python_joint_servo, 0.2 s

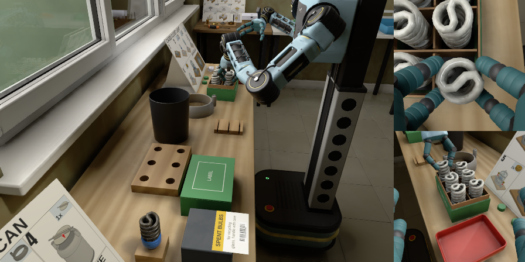R joints -34 32 57 115 -57 98 -160, 300 -363 999, 40 86 -30, 91 -43 0, 112, tips 19 -66 131, 19 66 131, -19 66 131, -19 -66 131. L joints 41 25 -59 113 60 -80 65, 382 -51 876, 1 -51 -86, -100 7 -6, 29, tips 19 23 130, 19 -22 130, -19 -22 131, -19 22 130. Torso joints 679. Base. Camera 324 1305 1373, 13 -85 -51, -99 -15 0
right.servo_j([-0.591, 0.557, 0.997, 2.008, -0.993, 1.706, -2.801])
right.gripper.move(0.112)
right.move_thumb(0.019, -0.066, 0.131)
right.move_index(0.019, 0.066, 0.131)
right.move_middle(-0.019, 0.066, 0.131)
right.move_ring(-0.019, -0.066, 0.131)
left.servo_j([0.717, 0.431, -1.028, 1.974, 1.053, -1.400, 1.134])
left.gripper.move(0.029)
left.move_thumb(0.019, 0.023, 0.130)
left.move_index(0.019, -0.022, 0.130)
left.move_middle(-0.019, -0.022, 0.131)
left.move_ring(-0.019, 0.022, 0.130)
torso.move(0.679)
base.move(0.000, 0.000, 0.000)

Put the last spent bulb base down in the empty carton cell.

left.servo_j([0.717, 0.430, -1.030, 1.969, 1.051, -1.399, 1.132])
left.gripper.move(0.014)
left.move_thumb(0.019, 0.013, 0.127)
left.move_index(0.019, -0.004, 0.124)
left.move_middle(-0.019, -0.004, 0.124)
left.move_ring(-0.019, 0.005, 0.125)
